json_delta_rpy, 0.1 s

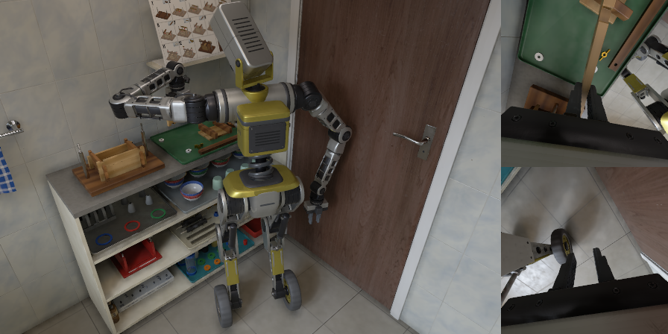R 81 -330 466, 0 0 -100, 0 -100 0, 30. L 362 257 1008, 0 -1 -100, -77 -64 0, 11. Base. Camera -1228 371 1743, 81 -23 -55, -27 -96 0

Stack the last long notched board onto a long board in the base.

{"left": {"position": {"x": -5.7, "y": 20.7, "z": 11.0}, "rotation": {"roll": 0.2, "pitch": 0.0, "yaw": -0.4}, "grip": 0.00}}
